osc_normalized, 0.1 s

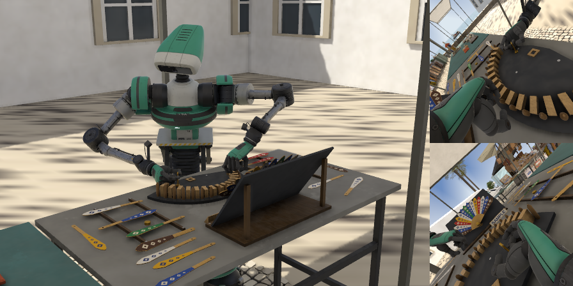R 512 7 57, 9 98 -16, 100 -9 -1, 22, tips 17 21 106, 17 73 108, 6 44 74, -10 40 66, -21 38 61. L 539 233 73, 1 1 -100, -41 91 0, 17, tips 17 -25 107, 17 -69 108, 6 -43 74, -10 -40 66, -21 -39 60. Base. Camera 2430 126 757, -96 1 -28, 2 100 -1

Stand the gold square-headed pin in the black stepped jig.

[-0.006, -0.024, 0.018, 0.000, 0.000, 0.000, 0.53, 0.000, 0.000, 0.000, 0.000, 0.000, 0.000, 0.000, 0.000, 0.000, 0.000, 0.000, 0.000, 0.000, 0.000, 0.000, 0.000, 0.000, 0.000, 0.000, 0.000, 0.000, 0.63, 0.000, 0.000, 0.000, 0.000, 0.000, 0.000, 0.000, 0.000, 0.000, 0.000, 0.000, 0.000, 0.000, 0.000, 0.000, 0.000, 0.000, 0.000]
